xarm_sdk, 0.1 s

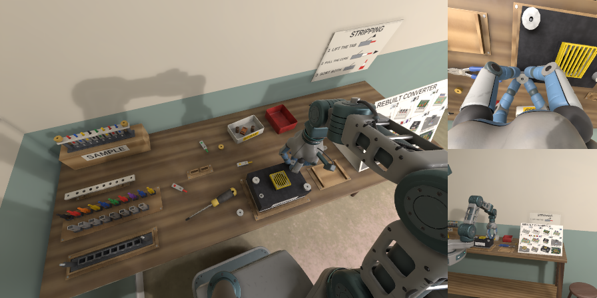R 315 432 104, 0 0 -100, -76 65 0, 17, tips 0 -19 156, 19 0 157, 0 18 157, -18 0 157. Base. Head 70 58. Camera -36 228 697, 18 50 -85, 94 -34 0
arm.set_servo_cartesian([315.0, 432.5, 104.1, 179.8, 0.0, -130.3])
arm.set_gripper_position(93)
arm.move_thumb(0.0, -18.5, 156.0)
arm.move_index(18.5, 0.0, 157.1)
arm.move_middle(0.0, 17.9, 157.0)
arm.move_ring(-17.9, 0.0, 157.1)
base.move(0.0, 0.0, 0.0)
head.move(69.9, 58.0)

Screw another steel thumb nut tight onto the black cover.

arm.set_servo_cartesian([314.6, 431.7, 104.9, 179.8, 0.0, -161.8])
arm.set_gripper_position(14)
arm.move_thumb(0.0, 3.4, 143.3)
arm.move_index(-15.6, 0.0, 133.6)
arm.move_middle(0.0, -15.4, 133.5)
arm.move_ring(17.3, 0.0, 132.4)
base.move(-0.1, 0.0, 0.0)
head.move(69.8, 58.0)
